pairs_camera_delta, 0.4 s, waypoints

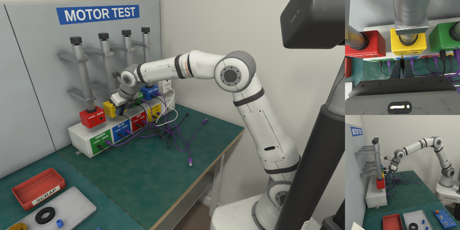R -234 -14 925, -40 59 70, 63 -38 67, 11. Base. Camera 616, 0 -87 -49

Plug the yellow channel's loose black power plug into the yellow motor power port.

position x=-9 y=-4 z=+6 rotation rx=+0.5 ry=+0.1 rz=-0.2 grip=-11 | base forward=+0 left=+0 turn_left=+0.0
